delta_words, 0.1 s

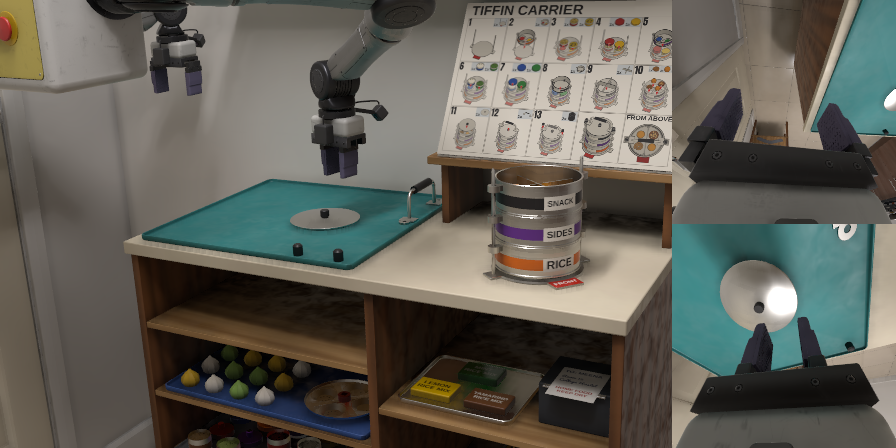R -15 417 1705, 0 100 0, 71 0 -71, 34. L -371 294 2043, 0 100 0, 80 0 -60, 94. Base. Camera 532, -2 29 96, 100 5 0

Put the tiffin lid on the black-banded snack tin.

R left 29 down 25 away 23 tipaway 0 L right 0 B500500500
